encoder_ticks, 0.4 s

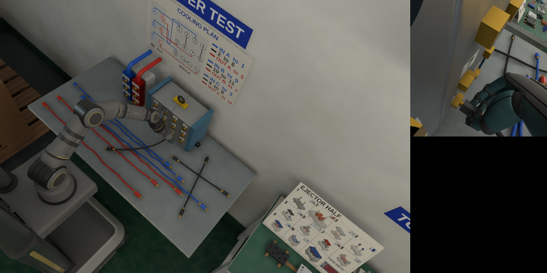R joints -8 53 -22 82 -12 32 105, 598 -128 59, 31 21 -93, -2 -97 -22, 12, tips 11 28 104, 18 52 106, 3 52 105. Torso joints 574. Base. Camera -60 -570 1392, 50 19 -84, 61 -77 19
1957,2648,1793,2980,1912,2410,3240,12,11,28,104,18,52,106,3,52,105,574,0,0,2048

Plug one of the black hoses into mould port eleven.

1950,2636,1789,3003,1910,2392,3242,0,15,48,96,17,34,99,4,45,102,574,0,0,2048
